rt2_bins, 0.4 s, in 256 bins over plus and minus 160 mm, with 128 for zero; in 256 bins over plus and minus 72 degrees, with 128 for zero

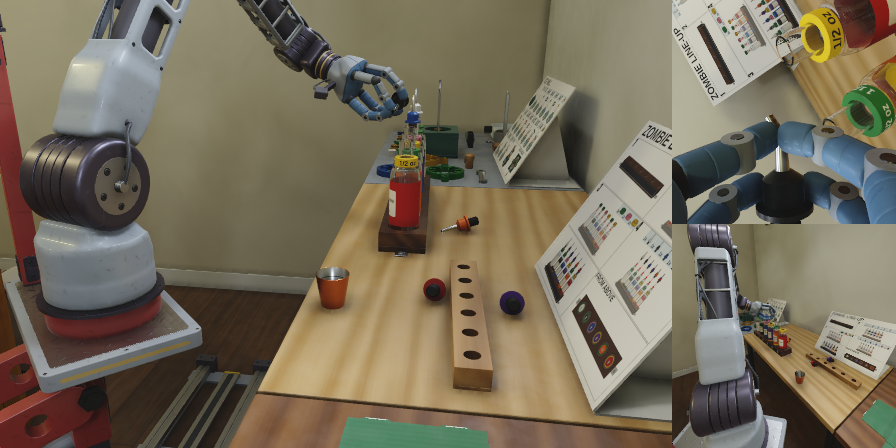R 899 50 263, 37 -82 -43, 17 52 -84, 0, tips 18 -9 143, 18 4 141, -18 17 146, -18 -18 146. Base. Camera 148 -830 400, 54 78 -31, 82 -57 -1

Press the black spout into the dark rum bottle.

0 161 180 131 87 172 158 255 128 128 128 128 128 128 128 128 128 128 128 128 128 128 128
